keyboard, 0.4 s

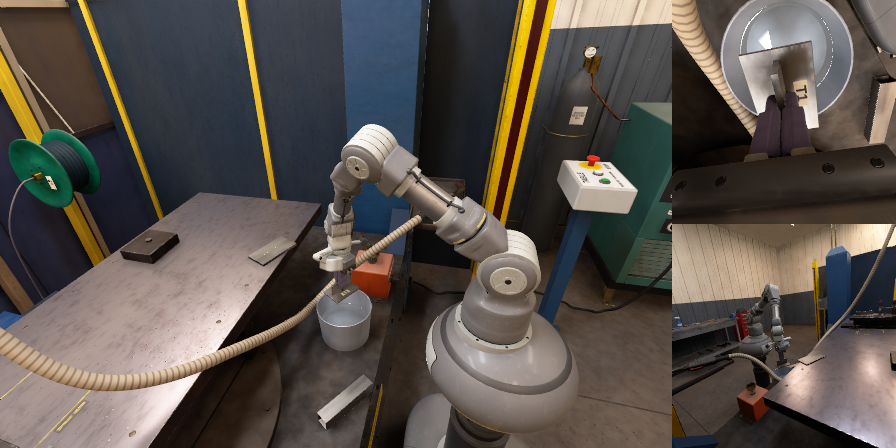R -26 749 871, -2 100 0, 66 1 -75, 6. Camera 983, -3 52 86, 100 6 0

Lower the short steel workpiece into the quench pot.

> d7 f31 w4 e1 x5
